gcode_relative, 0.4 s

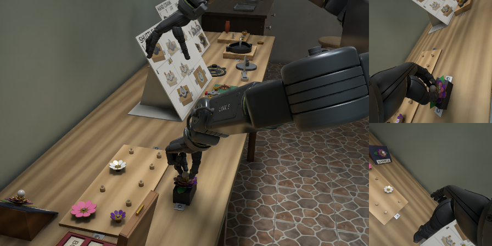R 566 -57 270, 0 0 -100, 100 0 0, 81, tips 13 -10 103, 18 89 104, 3 90 105, -11 90 102, -24 88 86. L 482 170 68, -1 1 -100, -74 68 2, 17, tips 13 -24 104, 20 -54 105, 5 -54 105, -8 -34 53, -18 -32 48. Base. Camera 375 938 582, 13 -88 -45, -99 -15 1

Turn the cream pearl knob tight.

T1 G91 G1 X-0.2 Y0.8 Z0.2
T2 G91 G1 X2.1 Y0.5 Z0.4 A-0.3 B-0.3 C46.2 S17.6
T2 M100 (ring) 0.1 -0.5 1.0
T2 M100 (little) -0.1 0.0 1.0
